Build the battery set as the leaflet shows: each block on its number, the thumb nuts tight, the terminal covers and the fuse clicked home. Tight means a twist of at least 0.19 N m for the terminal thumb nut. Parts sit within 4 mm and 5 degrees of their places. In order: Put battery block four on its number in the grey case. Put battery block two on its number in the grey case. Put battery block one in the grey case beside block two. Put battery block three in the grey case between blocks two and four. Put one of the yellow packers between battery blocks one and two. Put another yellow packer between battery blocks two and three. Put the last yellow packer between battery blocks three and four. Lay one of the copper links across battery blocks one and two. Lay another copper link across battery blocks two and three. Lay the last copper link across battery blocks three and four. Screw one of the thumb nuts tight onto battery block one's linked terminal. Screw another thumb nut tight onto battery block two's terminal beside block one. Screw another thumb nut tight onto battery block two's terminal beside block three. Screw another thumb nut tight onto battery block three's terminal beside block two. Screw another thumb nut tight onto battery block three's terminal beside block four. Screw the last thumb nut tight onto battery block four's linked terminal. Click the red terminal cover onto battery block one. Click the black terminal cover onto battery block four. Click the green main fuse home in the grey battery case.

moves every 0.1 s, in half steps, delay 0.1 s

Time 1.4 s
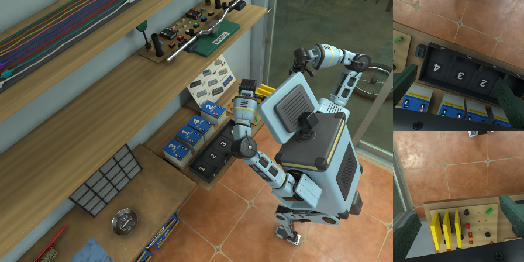C552 R603788535500600501446501416110e678752533 L530784486500600500446500416110e517760416

hold
R500502500 L500502500
Re501496503 Le498496499
Re501490503 Le497492497
Re503484503 Le495488496
R500502500e503478503 L500504500e493486495
Re504474506 Le494482493
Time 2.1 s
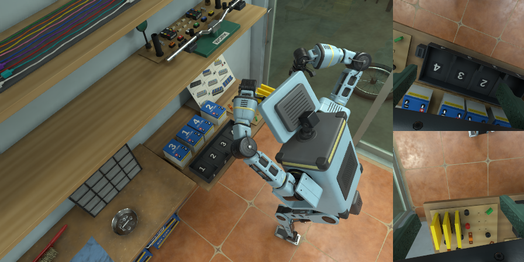C552 R603788535500600501447501416110e679750534 L530784486500600500446500416110e516758416

R497502501e504470506 Le494478493
Re502464505 L497504501e495476491
R500504500e504460506 Le495474491
Re502458505 Le497472490
R500502500e500456504 Le501470492
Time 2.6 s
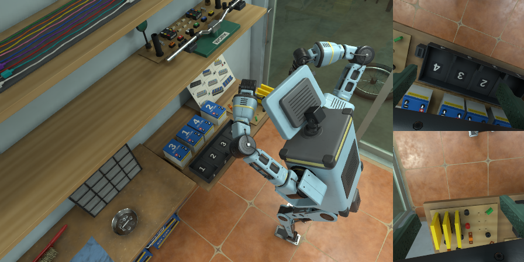C552 R603788535500600501447501415110e680741535 L530784486500600500447500415110e515752414

Re498454504 Le504472491
Re497450501 Le507470492
Re496450500 Le510472491
R500500500e496454498 L501502498e514474493
Re494460498 L501502498e516476493
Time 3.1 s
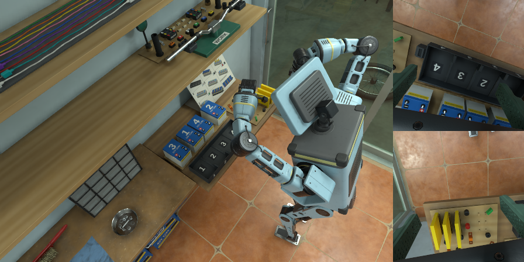C552 R603788535500600501447501415110e680728536 L530784486500600500447500415110e516743411

R500498500e495466496 L500500500e517480494
Re496472494 L500498500e517484496
Re498478495 Le514488497
R500498500 L500498500
Re502492496 L500496500e509494499
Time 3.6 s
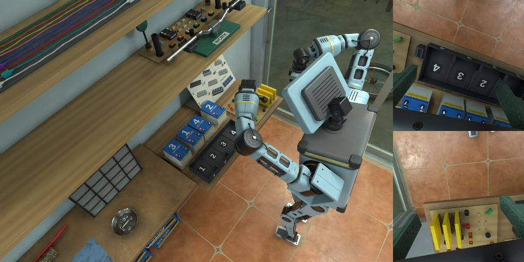C552 R603788535501600501447501415110e679719535 L530784486500600500447500415110e521738410

hold
hold
hold
hold
hold
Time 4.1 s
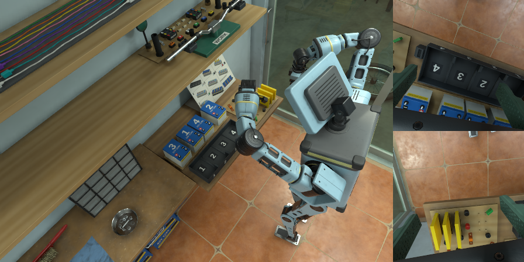C552 R603788535501600501447501415110e679718534 L530784486501600500447500415110e521738410

hold
R501498498499502502500
R497498497496506505500
R493498495493512508500
R490498494489518511500
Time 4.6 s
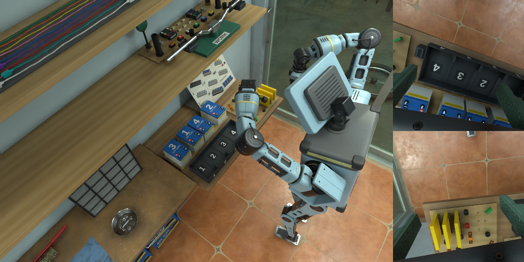C552 R603788535499600500445499416110e680718535 L530784486500600500447500415110e522738410

R487498490486522514500e518510503
R483496489482528518500e523514503
R478492485476534521500e526518504
R474488485472538521500e529522508
R470484488469542524500e530528510
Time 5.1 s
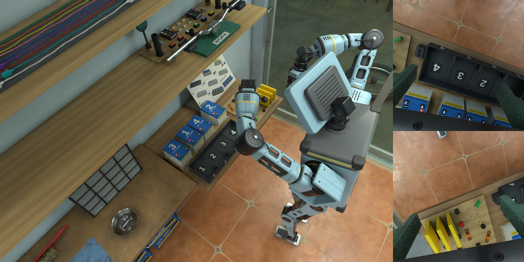C552 R598787532483597486429478433110e685722536 L530784486500600500447500415110e522738410

R466478488462548525500e535532510
R461472489455552525500
R457466493448554526500
R455456499442556526500
R457450506436558526500
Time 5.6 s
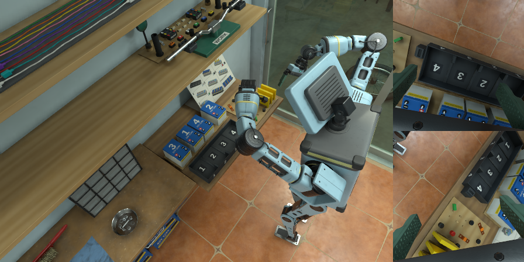C552 R589781529450580467419443486110e693731539 L530784486500600500447500415110e522738410

R457444515427558525500
R461442523420556522500
R460440534414554519500
R463442543407552516500e515564521 L500500500
R468448552401548516500e510570523
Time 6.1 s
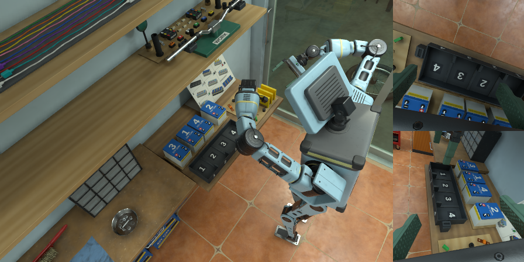C552 R577766534416538462447449568110e700745543 L530784486500600500447500415110e522738410

R470456559394544515500e503572525
R472466564390540511500e495566524
R470482568387534508500e488564525
R470496568383530506500
R468516563382526504500
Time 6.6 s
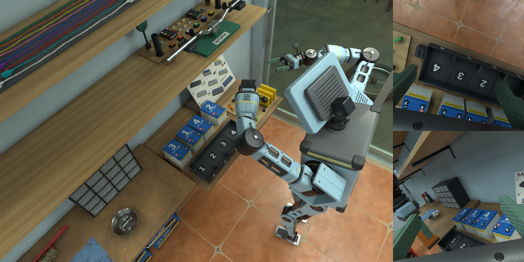C552 R569755551401497485485537592110e699764550 L530784486500600500447500415110e522738410

R463534554381524501500
R459548542382522499500
R456562528386518495500
R454574512389516492500e445540523
R454576496395516488500e442528522
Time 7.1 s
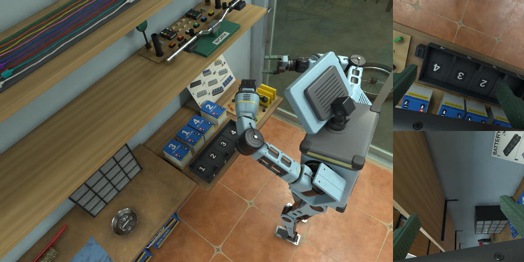C552 R559766564401496514498600507110e689779557 L530784486500600500447500415110e522738410

R455572484404518487500e438524520
R456580471408518482500e434522519
R462578461415518481500e438516516
R468574452423520477500e434510514
R474570446431520474500e433504512
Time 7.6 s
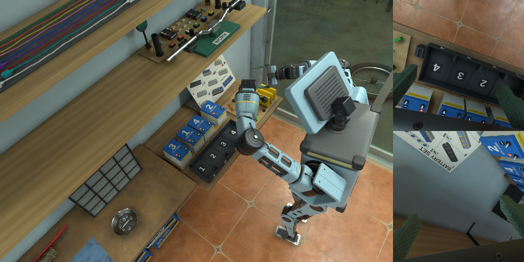C552 R547787559406527521502566425110e672786563 L530784486500600500447500415110e522738410

R481566440438522473500e434498508
R489564437443524470500e435494506
R498558441452524470500e440488504
R505556444460524466500e441488502
R510544448467524469500e444484499
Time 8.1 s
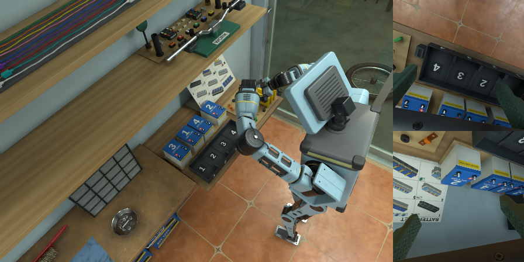C552 R542806543422560515492514401110e655785565 L530784486500600500447500415110e522738410

R515540452473524470500e449482499
R519536458480524470500e452482496
R521528465483524472500e455480495
R523522470488522476500e461480495
R523524475492520477500e465484495
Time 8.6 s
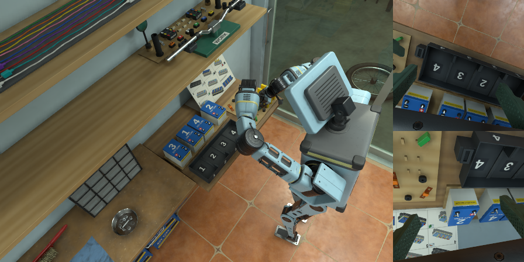C552 R546815531445582513470495405110e641780564 L530783486500600500447500415110e522737409

R521514480495518481500e468482494
R519508484498518484500e473482493
R518510488500514485500e476488495
R515504491500512489500e483488495
R511504494501510492500e486492497
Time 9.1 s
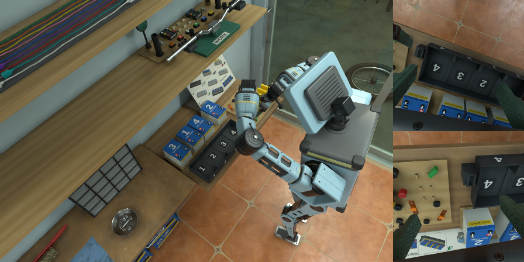C552 R552820525463591517453498412110e633776563 L530784486500600500447500415110e522738410

R508504497500506494500e491494496
hold
hold
R501502498
hold
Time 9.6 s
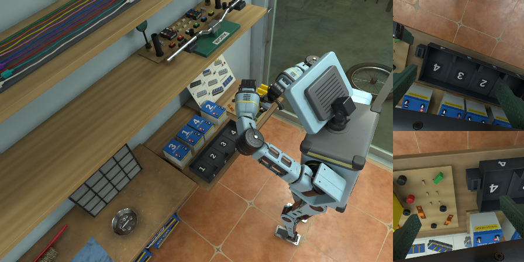C552 R554821524468593519449500414110e631775562 L530784486500600500447500415110e522738409

hold
R486500492500500500493 L483508489499522502493
R471502482 L461520478501544503500
R459504473 L443530470503560503500
R452504465 L433534464502572505500
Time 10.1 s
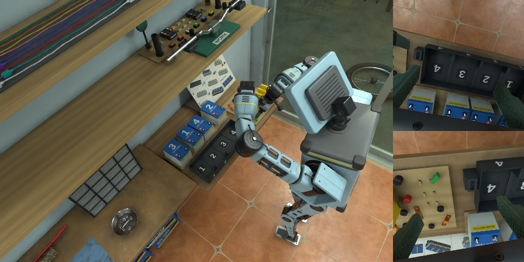C552 R551821522468593519449500414103e627775561 L526786484499600500434500425103e519740407

R447504459 L431536463500580506500e468532457
R447506455500502500500 L431538463500586506500e472530456
R448504453 L430538465499588508500e474534457
R447502450 L428536464499588508500e477534461
R448506448 L429542467497588507500e479534466
